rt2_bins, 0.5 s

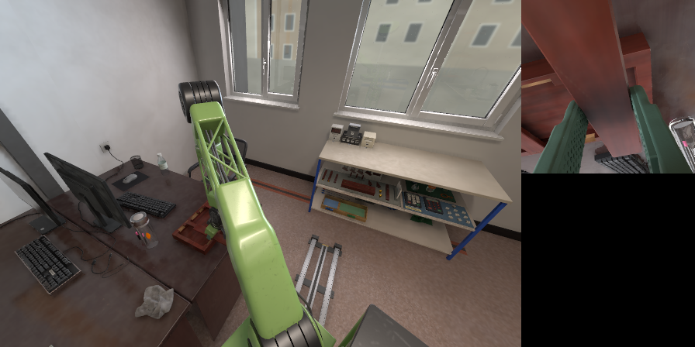R 642 -142 122, 39 12 -91, -31 95 0, 39. Base. Camera 2 133 979, 58 -58 -58, -71 -71 0

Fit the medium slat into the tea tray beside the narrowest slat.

0 156 138 118 133 133 128 181 128 128 128
